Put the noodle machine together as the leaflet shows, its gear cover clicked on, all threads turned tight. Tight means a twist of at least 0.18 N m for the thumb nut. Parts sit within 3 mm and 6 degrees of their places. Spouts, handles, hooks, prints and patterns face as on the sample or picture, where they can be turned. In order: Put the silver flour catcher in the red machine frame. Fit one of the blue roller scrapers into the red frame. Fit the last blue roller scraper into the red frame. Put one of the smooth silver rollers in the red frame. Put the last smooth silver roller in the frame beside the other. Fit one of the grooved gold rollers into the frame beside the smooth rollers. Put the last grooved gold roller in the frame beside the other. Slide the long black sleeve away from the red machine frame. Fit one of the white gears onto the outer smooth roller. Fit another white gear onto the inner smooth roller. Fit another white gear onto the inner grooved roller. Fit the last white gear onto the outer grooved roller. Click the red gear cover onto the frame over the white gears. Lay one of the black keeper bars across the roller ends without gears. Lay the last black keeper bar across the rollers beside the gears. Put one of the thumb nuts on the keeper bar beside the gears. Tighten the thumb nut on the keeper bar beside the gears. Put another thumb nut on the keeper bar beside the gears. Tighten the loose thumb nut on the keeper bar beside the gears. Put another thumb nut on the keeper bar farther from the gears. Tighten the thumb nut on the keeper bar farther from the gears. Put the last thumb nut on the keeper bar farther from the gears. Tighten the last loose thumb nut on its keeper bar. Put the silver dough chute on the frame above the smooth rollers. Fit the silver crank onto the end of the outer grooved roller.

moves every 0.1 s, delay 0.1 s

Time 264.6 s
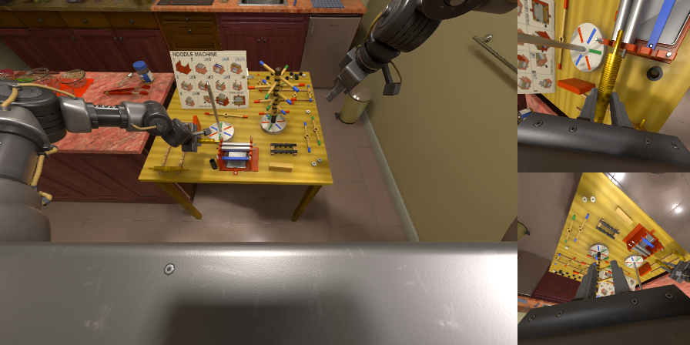C560 R559581364482592535429512431026e623511308 L438652382501583556497556417023e389557320 E500560

L558494494507500499500
L557497493507500499500
L553501493507500500500
L545507495506500500500
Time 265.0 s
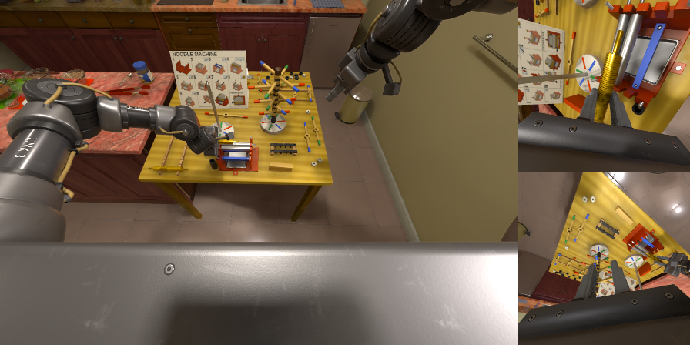C560 R559581364482592535429512431026e622511308 L463650379502576565498565424023e408563328 E500560

L535514496505500500500
L522518498504500500500
L510520498
L502516500
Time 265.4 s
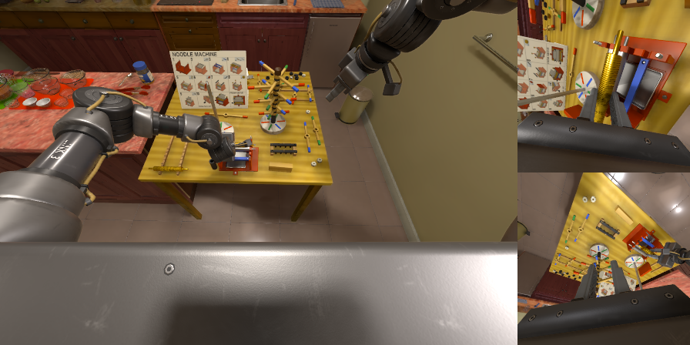C560 R559581364482592535429512431026e622511308 L475655377502572569497569428023e418570329 E500560

hold
hold
L500499499
hold
